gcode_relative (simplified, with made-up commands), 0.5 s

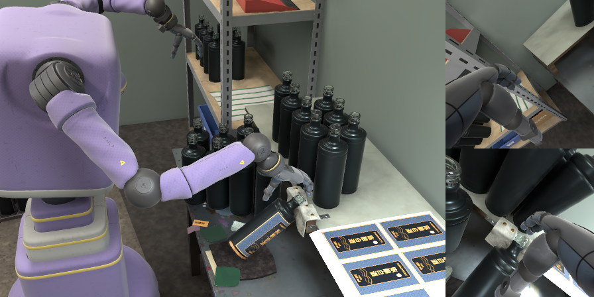R 630 -409 193, -1 1 -100, 100 0 -1, 83, tips 17 -19 100, 26 100 102, 7 100 102. L 490 303 334, 1 1 -100, -100 0 -1, 83, tips 17 11 104, 26 -92 107, 7 -92 107. Camera 207 -1430 1029, 20 82 -53, 97 -24 0

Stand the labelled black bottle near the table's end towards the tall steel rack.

T1 G91 G1 X-5.8 Y-0.9 Z-24.2 A0.1 B0.3 C0.0 S82.6
T2 G91 G1 X0.0 Y0.1 Z0.0
